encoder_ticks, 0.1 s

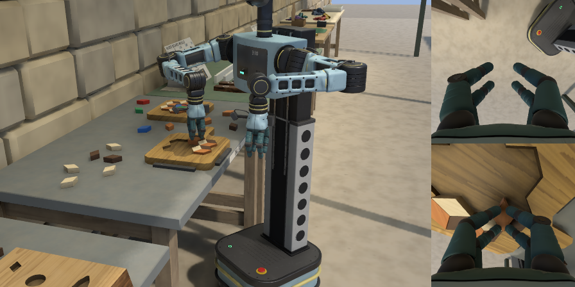R joints 78 19 -89 104 -102 90 15, 389 4 56, 0 0 -100, -33 -94 0, 6, tips 19 -10 130, 19 12 130, -19 11 130, -19 -11 130. L joints 109 87 -110 116 -89 89 -116, 394 390 115, 0 0 -100, -81 -59 0, 31, tips 18 24 131, 19 -24 131, -19 -24 131, -19 24 131. Torso joints 710. Base. Camera 1291 1486 672, -52 -78 -35, -83 56 -1
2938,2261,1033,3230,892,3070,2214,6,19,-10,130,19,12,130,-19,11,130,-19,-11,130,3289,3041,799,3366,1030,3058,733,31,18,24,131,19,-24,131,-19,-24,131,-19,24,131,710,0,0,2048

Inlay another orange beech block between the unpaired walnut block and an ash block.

2935,2259,1030,3238,887,3068,2224,0,19,-2,126,19,-3,123,-19,-5,123,-19,5,123,3289,3042,799,3366,1030,3058,733,31,18,23,131,19,-24,131,-19,-24,131,-19,24,131,710,0,0,2048
